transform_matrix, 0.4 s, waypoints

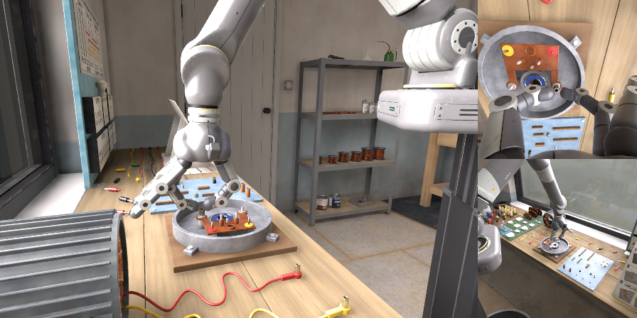R 544 262 55, 5 2 -100, 87 49 5, 8, tips 0 -17 158, 30 125 157, 0 15 160, -30 123 159. Base. Camera 339 792 286, 22 -95 -22, -97 -23 0
matrix: -0.488 0.871 0.048 0.544 0.873 0.488 0.021 0.262 -0.005 0.052 -0.999 0.055; gripper: 0.008; thumb: 0.000 -0.017 0.158; index: 0.030 0.125 0.157; middle: 0.000 0.015 0.160; ring: -0.030 0.123 0.159
base: 0.000 0.000 0.000

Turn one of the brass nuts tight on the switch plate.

matrix: -0.990 0.141 0.009 0.543 0.141 0.989 0.048 0.261 -0.002 0.049 -0.999 0.054; gripper: 0.009; thumb: 0.000 -0.015 0.158; middle: 0.000 0.016 0.161; ring: -0.030 0.125 0.156
